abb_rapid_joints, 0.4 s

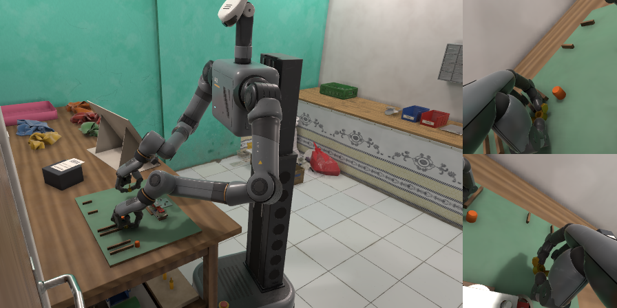R joints 17 27 -56 109 -5 -79 69, 498 -44 830, 1 0 -100, 100 -6 1, 3, tips 16 32 107, 25 57 109, 6 45 63, -14 43 56. L joints 8 39 -46 106 -4 -51 56, 533 145 792, 14 -2 -99, -98 14 -14, 3, tips 17 -32 107, 25 -57 109, 6 -45 63, -13 -42 57. Torso joints 697. Base. Camera 569 1180 1511, -35 -85 -40, -93 37 3
T_ROB_R: MoveAbsJ [17.5,27.1,-55.9,108.7,-5.2,-79.5,68.7], vmax, fine, tool0;
T_ROB_R: g_MoveTo 2.7;
T_ROB_R: Set_thumb [16.4,31.6,107.0];
T_ROB_R: Set_index [24.8,56.9,109.1];
T_ROB_R: Set_middle [5.6,44.7,63.2];
T_ROB_R: Set_ring [-13.6,43.3,56.1];
T_ROB_L: MoveAbsJ [7.7,39.0,-46.0,105.6,-3.7,-50.5,55.5], vmax, fine, tool0;
T_ROB_L: g_MoveTo 2.9;
T_ROB_L: Set_thumb [16.7,-31.7,107.4];
T_ROB_L: Set_index [24.9,-57.2,108.9];
T_ROB_L: Set_middle [5.6,-45.1,63.5];
T_ROB_L: Set_ring [-13.5,-42.1,56.6];
Set_torso [696.8];
Set_base [0.0,0.0,0.0];

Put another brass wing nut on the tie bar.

T_ROB_R: MoveAbsJ [19.4,38.3,-57.2,117.3,10.5,-64.4,46.0], vmax, fine, tool0;
T_ROB_R: g_MoveTo 0.0;
T_ROB_R: Set_thumb [18.1,38.7,104.1];
T_ROB_R: Set_index [23.8,49.1,104.9];
T_ROB_R: Set_middle [5.6,44.8,63.2];
T_ROB_R: Set_ring [-13.4,43.4,56.1];
T_ROB_L: g_MoveTo 0.0;
T_ROB_L: Set_thumb [17.9,-39.6,104.1];
T_ROB_L: Set_index [23.9,-50.4,105.4];
T_ROB_L: Set_middle [5.6,-45.1,63.4];
T_ROB_L: Set_ring [-13.2,-41.3,57.1];
